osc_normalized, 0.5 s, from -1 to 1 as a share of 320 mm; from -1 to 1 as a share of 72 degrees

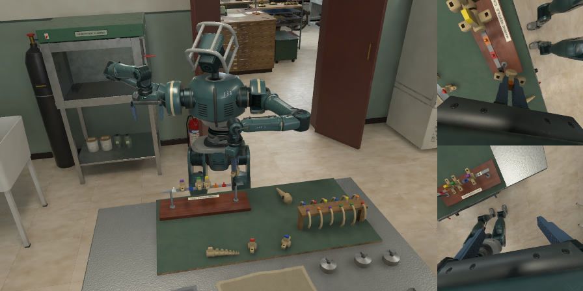R 289 -300 415, 0 0 -100, 0 -100 0, 110. L 390 90 204, 0 0 -100, -90 43 0, 9. Base. Camera 1748 76 1079, -87 -4 -49, -2 100 -3

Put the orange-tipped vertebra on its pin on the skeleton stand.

[0.000, 0.000, 0.000, 0.000, 0.000, 0.000, -1.00, 0.091, -0.223, -0.006, -0.005, 0.001, 0.373, 1.00, 0.000, 0.000, 0.000]
